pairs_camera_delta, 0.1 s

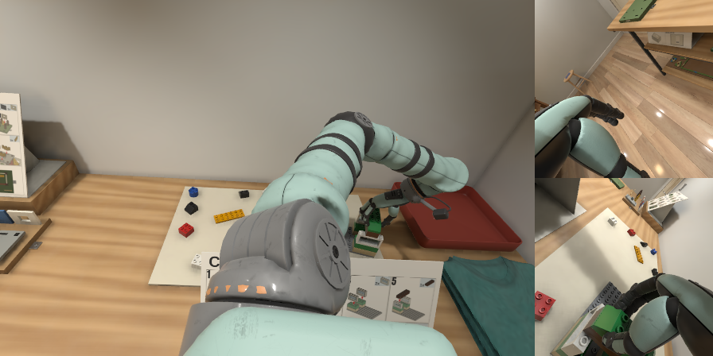R 290 120 711, -7 79 61, -97 -21 16, 26, tips 12 20 104, 20 58 105, 5 58 104. L -330 525 150, -1 79 62, 99 8 -7, 81, tips 13 10 103, 18 -89 104, 3 -89 105. Base. Head -84 38. Camera 1446, 6 -78 -62

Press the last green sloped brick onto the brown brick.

R: position x=-1 y=+9 z=+6 rotation rx=-0.1 ry=-0.1 rz=+0.0 grip=-15 thumb thumb_x=+3 thumb_y=+35 thumb_z=-15 index index_x=-2 index_y=-18 index_z=-6 middle middle_x=+0 middle_y=-16 middle_z=-6 | L: position x=+0 y=+0 z=+0 | base forward=+0 left=+0 turn_left=+0.0
